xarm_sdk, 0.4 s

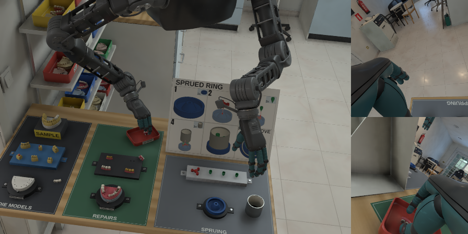R 66 -214 927, 32 9 -94, 95 0 32, 12, tips 15 28 125, 15 66 125, 7 44 72, -10 40 66. L 561 -128 1164, -1 -5 -100, -99 11 0, 96, tips 15 12 123, 21 -106 124, 4 -106 125, -13 -107 122. Camera 1199 -797 2053, -65 41 -63, 49 87 6
right.set_servo_cartesian([66.4, -214.4, 927.5, 161.4, -4.6, 91.6])
right.set_gripper_position(105)
right.move_thumb(15.1, 27.9, 124.6)
right.move_index(15.0, 65.6, 125.4)
right.move_middle(6.7, 44.0, 71.8)
right.move_ring(-9.7, 39.8, 65.5)
left.set_servo_cartesian([561.3, -128.0, 1164.1, 179.9, -3.2, -96.2])
left.set_gripper_position(850)
left.move_thumb(15.1, 12.0, 123.1)
left.move_index(21.1, -105.6, 124.2)
left.move_middle(4.0, -106.2, 125.3)
left.move_ring(-12.6, -106.9, 121.5)

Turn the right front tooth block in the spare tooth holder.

right.set_servo_cartesian([66.9, -214.8, 951.1, 161.4, -4.6, 91.6])
right.set_gripper_position(104)
right.move_thumb(15.1, 27.5, 124.6)
right.move_index(14.9, 65.4, 125.4)
right.move_middle(6.5, 43.9, 74.1)
right.move_ring(-9.7, 40.0, 65.1)
left.set_servo_cartesian([561.3, -128.3, 1164.2, 179.9, -3.2, -96.1])
